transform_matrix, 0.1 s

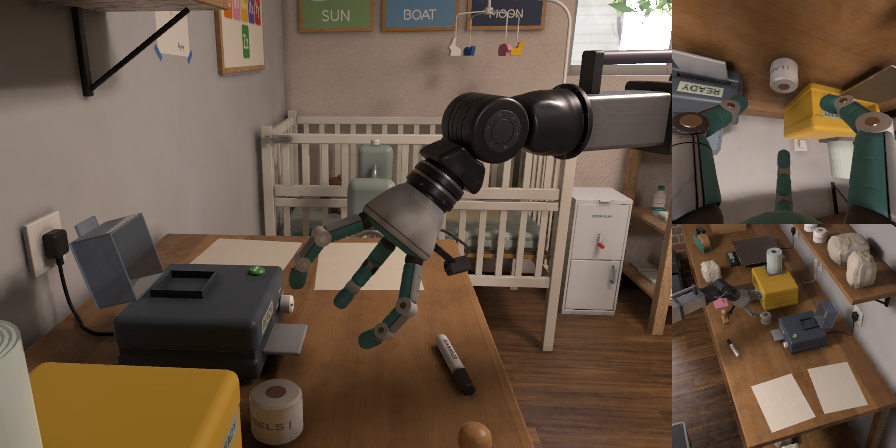R 767 269 149, 62 23 -75, 5 94 33, 91, tips 0 -54 147, 46 27 147, -46 27 147. Camera 722 811 408, 8 -95 -30, -100 -8 -1
matrix: -0.785 0.045 0.618 0.767 0.235 0.944 0.230 0.269 -0.573 0.326 -0.752 0.149; gripper: 0.091; thumb: 0.000 -0.054 0.147; index: 0.046 0.027 0.147; middle: -0.046 0.027 0.147

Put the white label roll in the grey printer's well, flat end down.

matrix: -0.775 0.040 0.630 0.767 0.239 0.942 0.235 0.268 -0.585 0.333 -0.740 0.123; index: 0.047 0.027 0.147; middle: -0.047 0.027 0.147
